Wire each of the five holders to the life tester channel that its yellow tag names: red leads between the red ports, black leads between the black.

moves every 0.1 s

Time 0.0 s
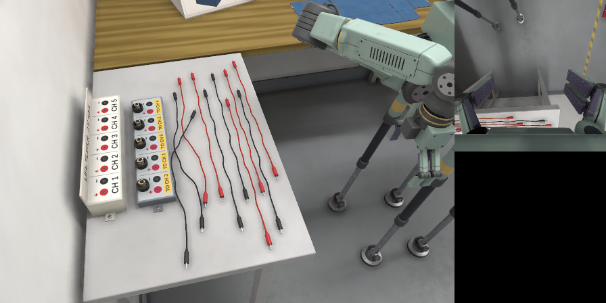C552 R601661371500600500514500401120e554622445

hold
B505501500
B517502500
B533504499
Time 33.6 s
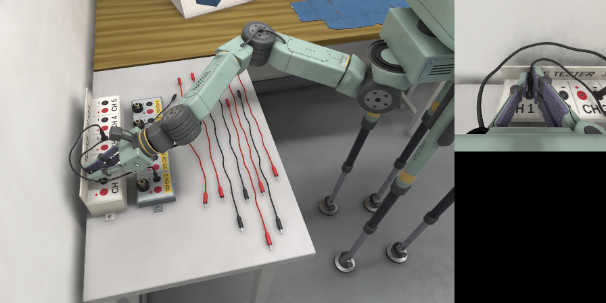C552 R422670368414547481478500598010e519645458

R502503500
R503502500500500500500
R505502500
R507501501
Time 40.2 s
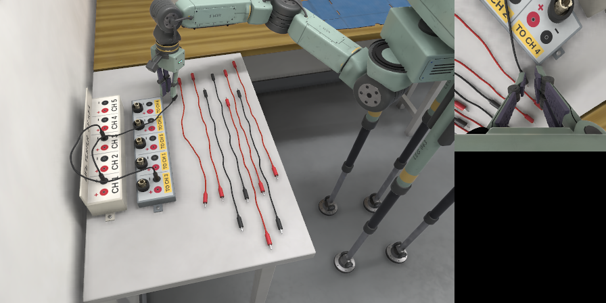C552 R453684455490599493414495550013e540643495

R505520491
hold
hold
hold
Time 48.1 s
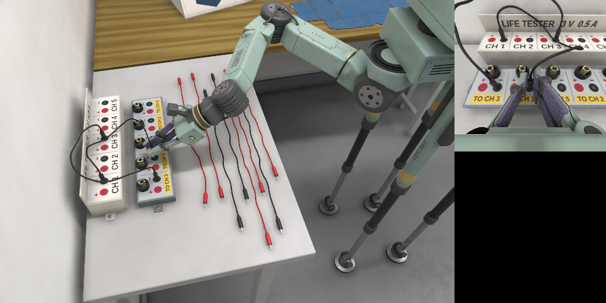C552 R451678392419556482478500598010e533646488

hold
R500501499
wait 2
R500504500
R500508499e500502501
R499511499e499502499
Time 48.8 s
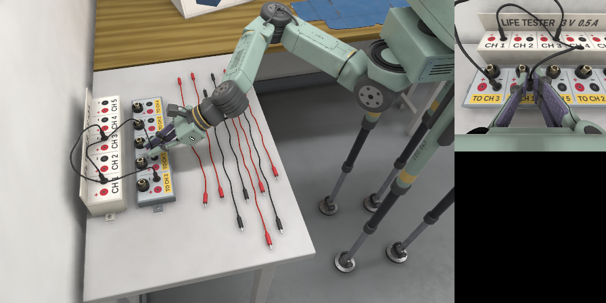C552 R451679392419556482478500598010e533646488

R499512499
R500510500
hold
hold
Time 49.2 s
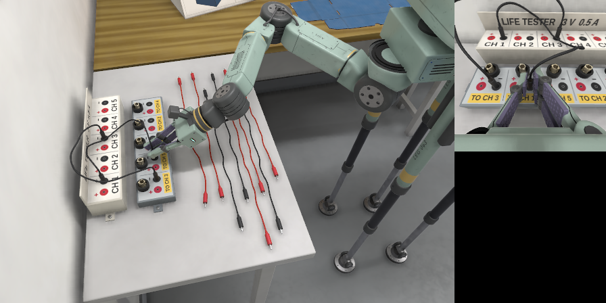C552 R452679392418554482478500598010e533647488

R499505500
R499502500500500498510
R499501500500500498507
hold
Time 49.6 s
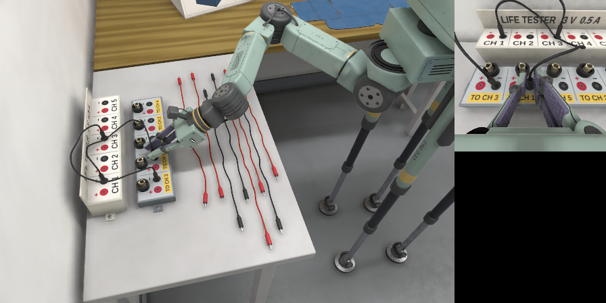C552 R451680392419556482478500598016e533647488

R500498499
R500498500
R502496501
R505493501500501500503
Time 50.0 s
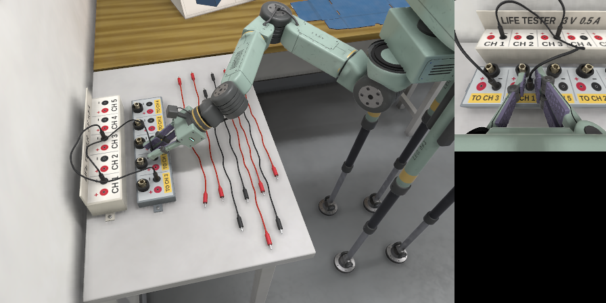C552 R452679392419556482478500598017e533646488

R509488500500503499500
R511484498501507496500
R512482496501513493500
R512484493501518490500
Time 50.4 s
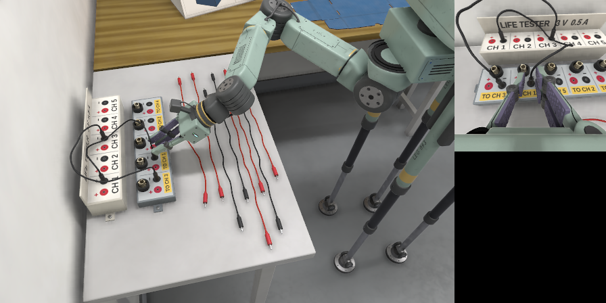C552 R456673392421560491489500599020e531640484

R512487490500521489500
R513488487500523488500
R514490487499524487500
R515492486497524487500
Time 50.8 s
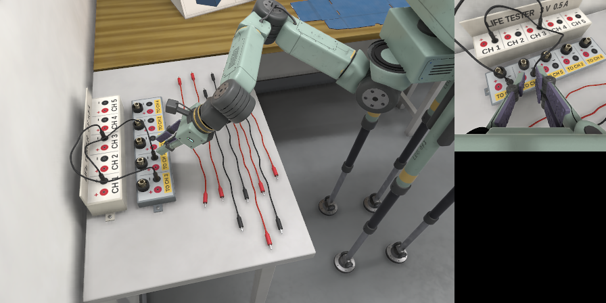C552 R461668387433573514521500598020e524632466

R516494485496524487500
R516496485495523488500
R516498485494523489500e495493465
R517500485493524489500e499488469
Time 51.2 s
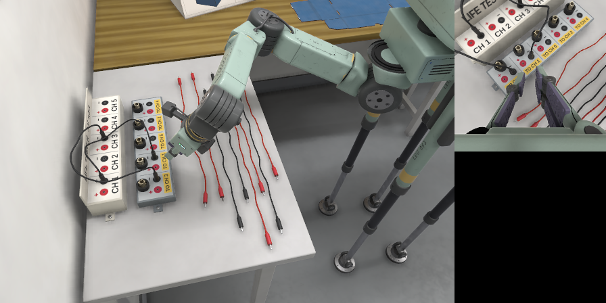C552 R468666381455585527553501585020e521630449

R517501485493524490500e499492473
R517503485492524491500e498500480
R517507486490523491500e499499486
R516509487489523492500e500499493
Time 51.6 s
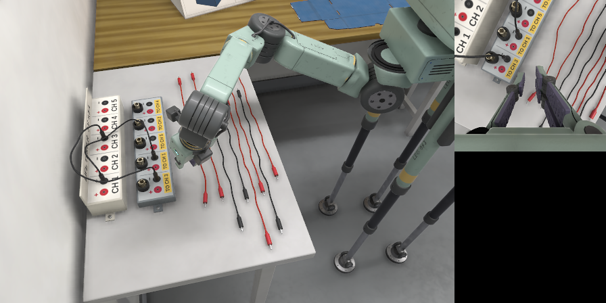C552 R476667374478594528579500561020e521628440

R515510488489524493500
R514513489488524494500
R513517491488523495500
R512519492488523496500e498510516
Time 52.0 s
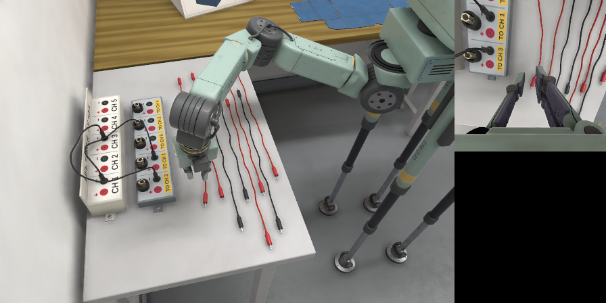C552 R482673370495599516595500530020e519631441

R510521493488521498500e501503519
R507520495490518499500e501504519
R505517497492513499500e500507516
R503512498495508499500
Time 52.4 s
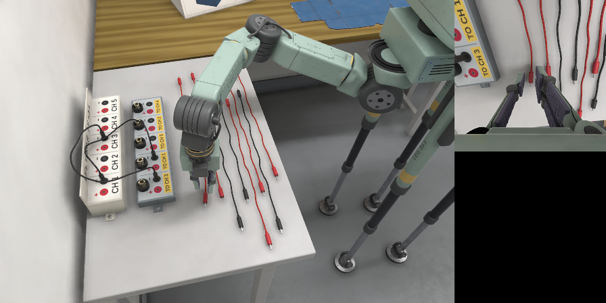C552 R485681367500600502600500504020e519633449

R502506499
R501501500499501500500
hold
hold
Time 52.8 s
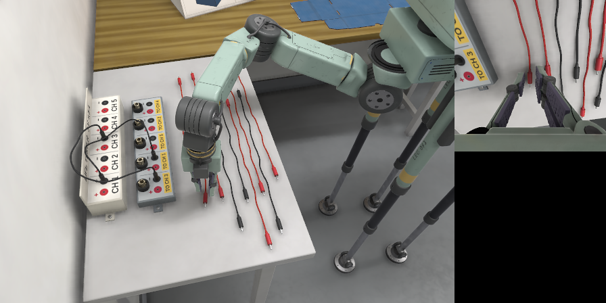C552 R486682367500600500600500501020e519634450

R499505500
R499510499500499500500
R499514499500498500500
R500515499
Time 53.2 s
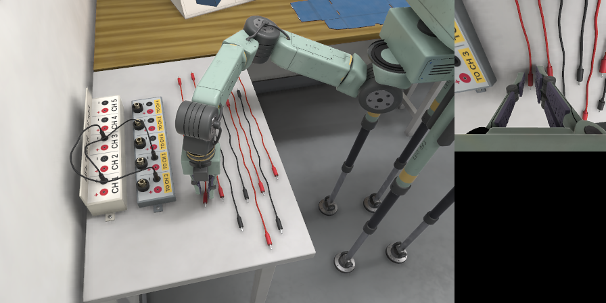C552 R485686367500600500600500502020e519636450

R500512500
R500508501
hold
hold
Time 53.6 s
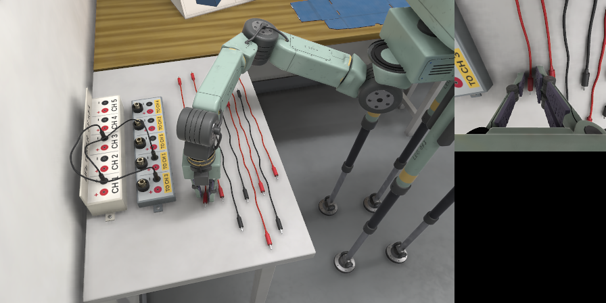C552 R486689367500600500600500503020e519637451

R500500500500500500489
hold
hold
hold
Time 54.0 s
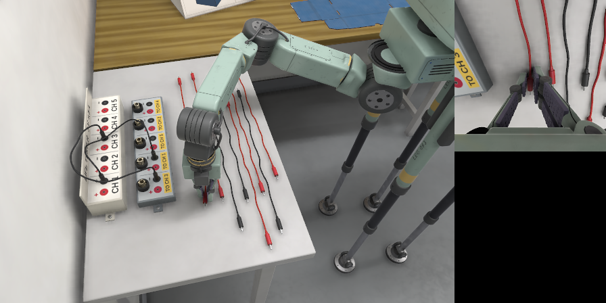C552 R486689367500600500600500503011e519638451

hold
hold
R500500500500500500497
hold
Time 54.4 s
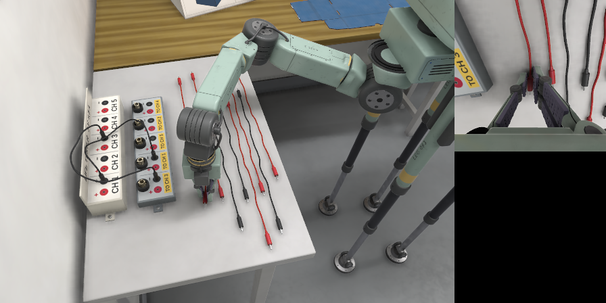C552 R486689367500600500600500503010e519637451

hold
hold
hold
R500497500
R499493500501499500500
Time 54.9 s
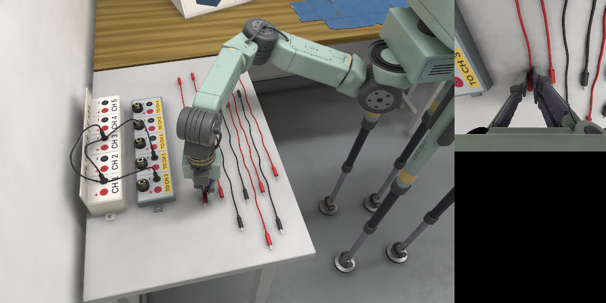C552 R485689367500600500600500503010e519637451

R498483501503495500500
R497474503505491500500
R495464507508487501500
R492459512511483502500
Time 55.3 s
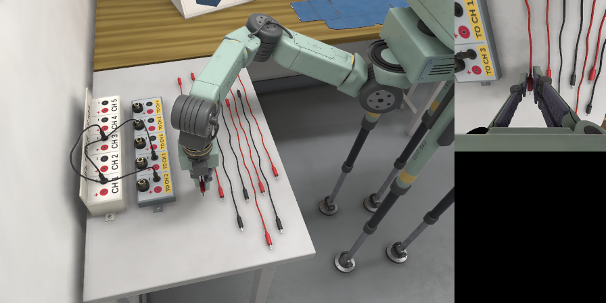C552 R484676369498600509598500518010e520631446

R487458517513479503500
R483461523513478504500
R479466529513478505500
R475471533513478507500
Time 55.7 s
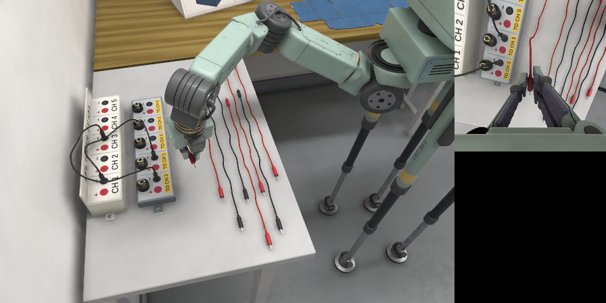C552 R476661380487596525588500548010e523622443

R471476536512478508500
R469481538511478508500
R468486539510478509500
R465489540510477510500
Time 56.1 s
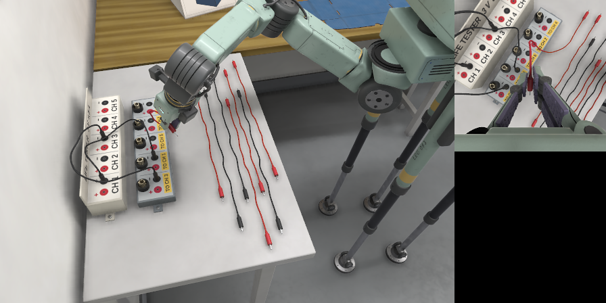C552 R462653396465588532567500574010e528616451

R465493537509478510500e506507535
R465497535508479511500e502519538
R464502533506479512500e501528541
R464505530505479512500e505527541
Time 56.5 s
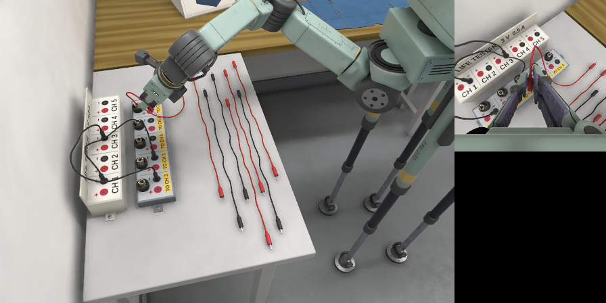C552 R447652410442577526541500591010e529622467

R463509526505478513500e508524539
R464511520504478514500
R465515513503477514500
R468517505501478513500
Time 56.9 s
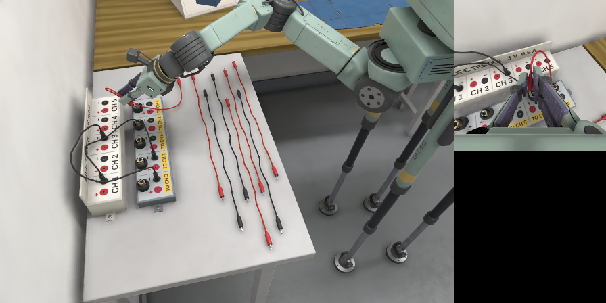C552 R432657418423563508510500600010e533633482

R469520497500478513500
R471521489499480513500
R472520486499483511500
R474517485498487508500
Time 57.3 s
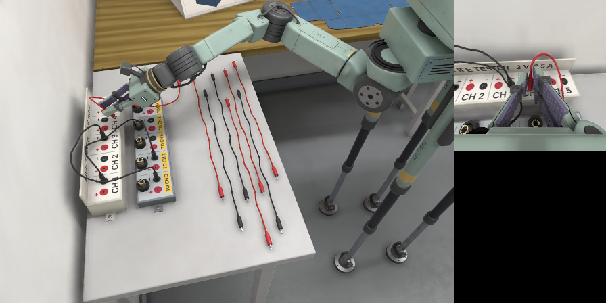C552 R420665414414550486484499599010e533646489

R477512487498492505500
R480508491
R485504495
R490502496
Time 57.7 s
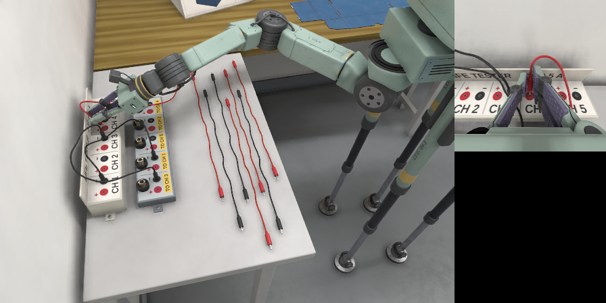C552 R412668411414547481479500598010e530651485

R496501499500500500500
hold
R500500500
hold
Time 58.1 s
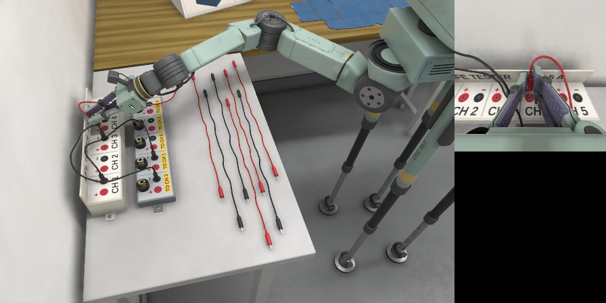C552 R411668411414547481479500598010e529651484

hold
R501502500
R502504500
R502506500
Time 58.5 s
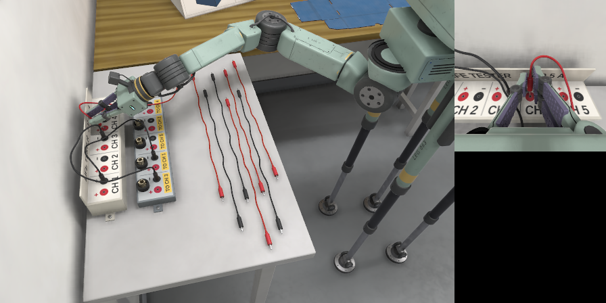C552 R412669411414547481479500598010e530651484

R502506500
R501505500
R501504500
R503503499
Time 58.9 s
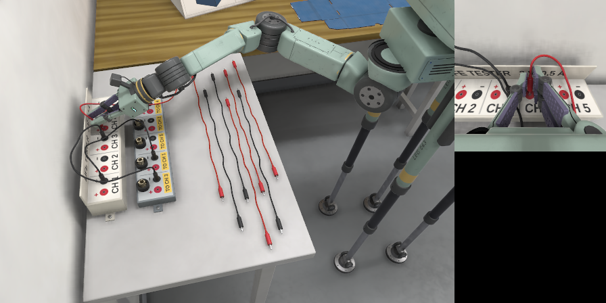C552 R412670411413546481479500598010e530652485

R505502500
R507502500499499499500
R508501501
R508501500
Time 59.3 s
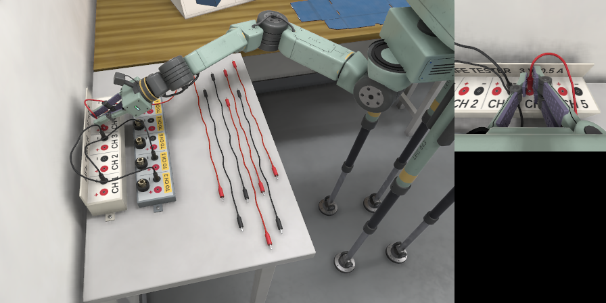C552 R415670412413546480478500598010e531653487

R507501500500500499495
R504502499
R502503499
R501504499
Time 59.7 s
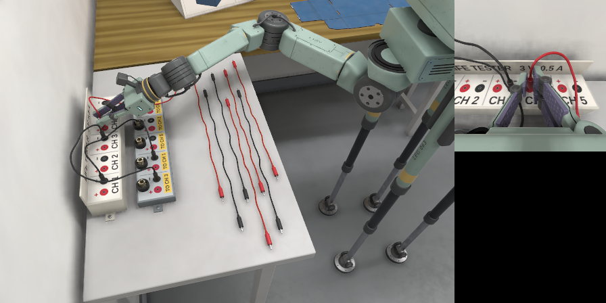C552 R416670412413546481478500598010e532653488

hold
hold
hold
hold
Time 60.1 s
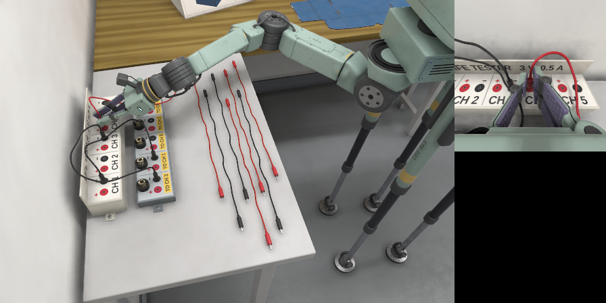C552 R416670412413546481478500598010e532653488

R500505498
R500509498e499501499
R500512498e500501500
R500512499e500502500
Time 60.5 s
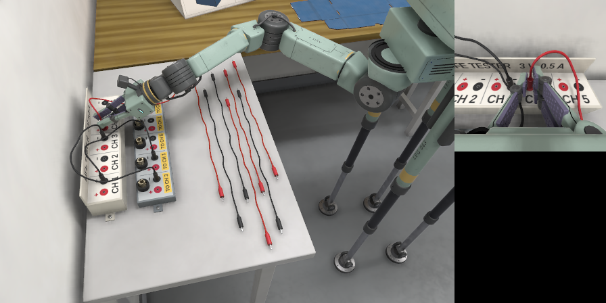C552 R416672412413545481478500598010e532653488

R500511499e499503499
Re499502499
hold
hold
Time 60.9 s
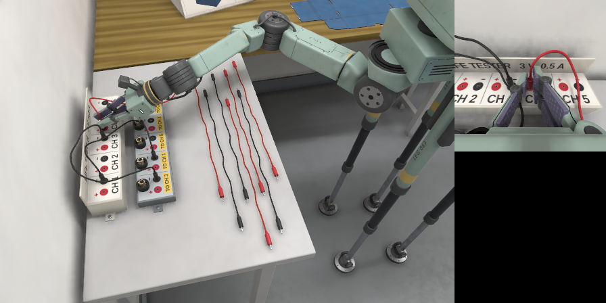C552 R416672412413545481478500598010e532653488

hold
R499506499
R499501499500500497510
R499501499500500498507
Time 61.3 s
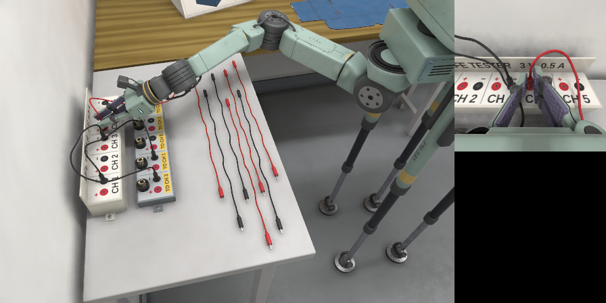C552 R416672412414547481478500598013e532653488

R500500499
hold
R501498500
R502497501
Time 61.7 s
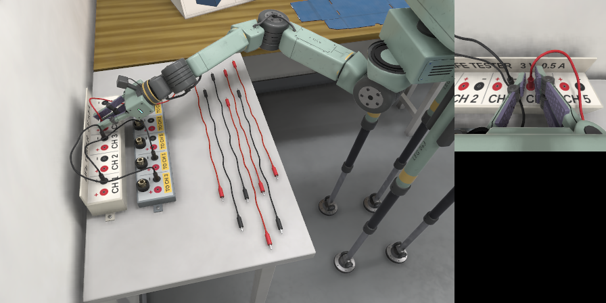C552 R416672411414547481478500598017e532652488

R505494502500499499503
R509488506500497497500
R513484510501494495500
R515482515503489492500
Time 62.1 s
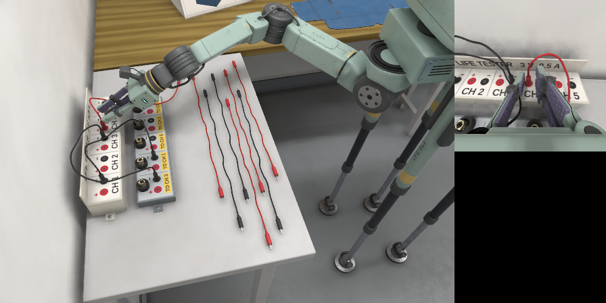C552 R420667415418551476472500596020e535649491

R516483520504485488500
R516484525505482487500
R517487527507480486500
R518490531508479486500
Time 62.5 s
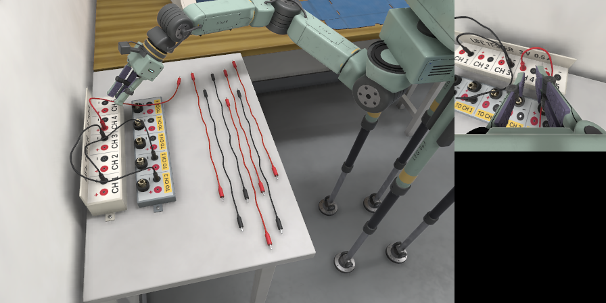C552 R427660426437568462448500585020e540643495

R521492533509479486500
R523496536510479487500
R524498537511479488500
R525501538512479488500
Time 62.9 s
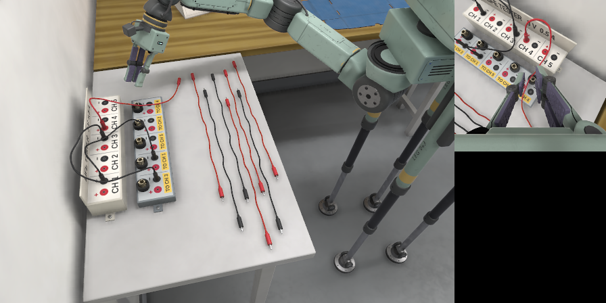C552 R437658441463583458424500566020e540641494

R525505538513479489500
R524509537514480490500
R523512538515480491500
R523515535516480492500
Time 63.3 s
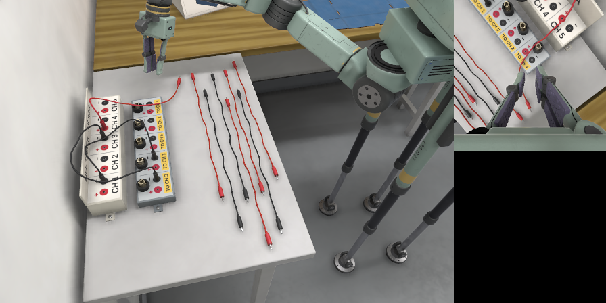C552 R447662457486594468408500540020e539637492

R521520532516480493500
R519525529517480495500
R517530526517480496500
R515532521515482497500
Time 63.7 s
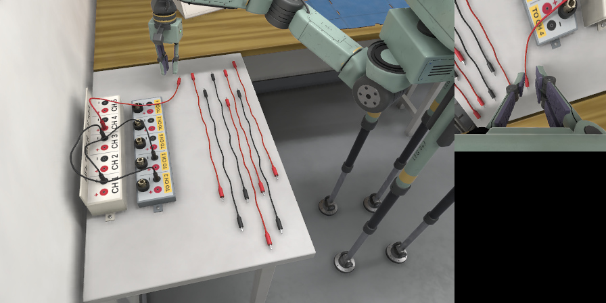C552 R455673468498599489401500512020e540637494

R511531515512485498500
R507525510509490499500
R504518506506493499500
R502508503
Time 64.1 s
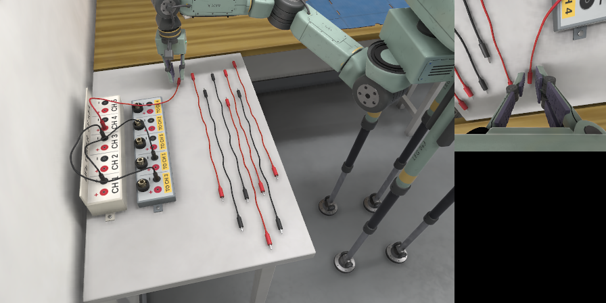C552 R458682472501600500400501498020e542640496

hold
R500500500
hold
hold
R500504500500502501500
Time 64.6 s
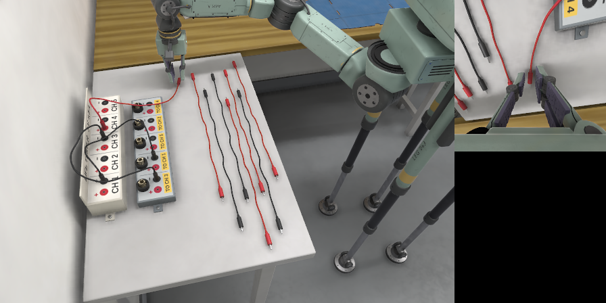C552 R458683472501600500400501498020e542640497

R499509500500504501500
R499514501500505501500
R499515501500504500500
R500512501
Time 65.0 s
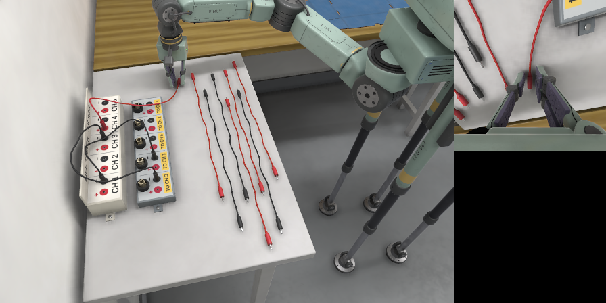C552 R458688472500600500400500504020e543642498

R500508500500501500500
hold
hold
R500500500500500500489
hold
